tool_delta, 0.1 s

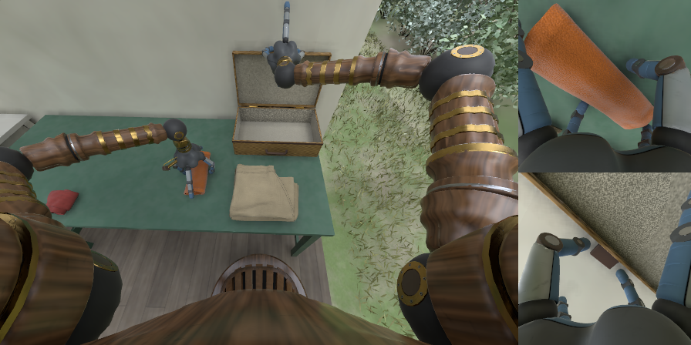R 106 341 889, 4 11 99, -100 0 4, 77, tips 0 -48 179, 146 0 157, 0 49 179, -145 0 158. L -313 733 492, 0 100 0, -100 0 -4, 110, tips 0 64 179, 146 0 157, 0 -65 179, -146 0 157. Base. Head 0 56. Camera 1551, 0 83 55, 100 0 0

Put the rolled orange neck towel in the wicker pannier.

R500499455501501501501t500501500i499500501m500500500r500500500 L501500500500500500478t500488500i500500500m500512500r501500501 B500500500
